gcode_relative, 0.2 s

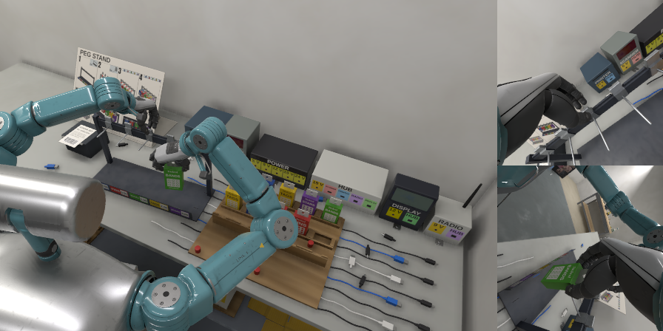R 483 -97 242, 37 13 -92, -19 98 6, 48, tips 14 15 125, 20 78 125, 4 78 125. L 632 42 241, 5 -1 -100, -99 13 -5, 18, tips 15 -30 124, 21 -64 126, 4 -63 125. Base. Camera -163 -436 948, 70 13 -70, 23 -97 5

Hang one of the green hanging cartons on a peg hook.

T1 G91 G1 X8.6 Y41.1 Z-12.1 A-0.6 B0.0 C-4.5 S32.5
T2 G91 G1 X-1.2 Y5.5 Z20.1 A0.6 B-0.9 C-2.6 S18.1
